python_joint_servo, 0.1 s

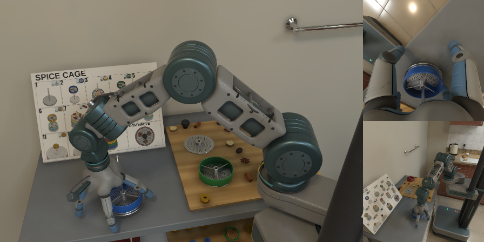R joints -48 -23 44 89 7 49 64, 340 523 42, 6 -6 -100, 100 3 6, 140, tips 0 -72 163, 89 0 159, 0 88 159, -109 0 150. Torso joints 576. Base. Camera -318 449 744, 81 -16 -56, -20 -98 -1
arm.servo_j([-0.835, -0.406, 0.772, 1.545, 0.125, 0.860, 1.117])
arm.gripper.move(0.140)
arm.move_thumb(0.000, -0.072, 0.163)
arm.move_index(0.089, 0.000, 0.159)
arm.move_middle(0.000, 0.088, 0.159)
arm.move_ring(-0.109, 0.000, 0.150)
torso.move(0.576)
base.move(0.000, 0.000, 0.000)

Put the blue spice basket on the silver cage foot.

arm.servo_j([-0.836, -0.405, 0.772, 1.544, 0.123, 0.861, 1.118])
arm.gripper.move(0.160)
arm.move_thumb(0.000, -0.091, 0.158)
arm.move_index(0.122, 0.000, 0.140)
arm.move_middle(0.000, 0.094, 0.158)
arm.move_ring(-0.124, 0.000, 0.138)
